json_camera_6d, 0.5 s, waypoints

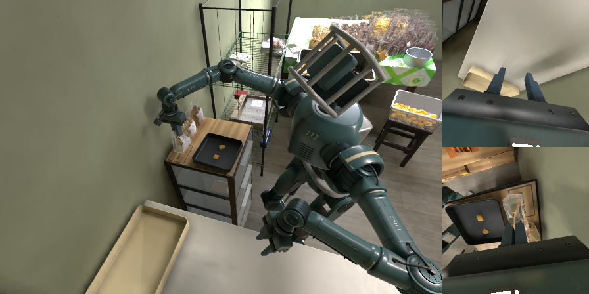R -208 -70 1174, 8 67 74, -94 -19 28, 3. L 138 321 810, -34 68 65, 18 72 -67, 42. Base. Camera 1874, -8 -67 -74
{"right": {"position": [-0.208, -0.070, 1.174], "rotation": [-0.328, 0.717, -0.616, -0.941, -0.192, 0.278], "gripper": 0.003}, "left": {"position": [0.138, 0.321, 0.810], "rotation": [0.925, 0.109, 0.364, 0.177, 0.724, -0.667], "gripper": 0.042}, "base": [0.000, 0.000, 0.000]}

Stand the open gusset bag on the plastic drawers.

{"right": {"position": [-0.224, -0.066, 1.186], "rotation": [-0.328, 0.717, -0.615, -0.941, -0.192, 0.278], "gripper": 0.005}, "left": {"position": [0.137, 0.321, 0.810], "rotation": [0.925, 0.109, 0.364, 0.177, 0.724, -0.666], "gripper": 0.042}, "base": [0.000, 0.000, 0.000]}
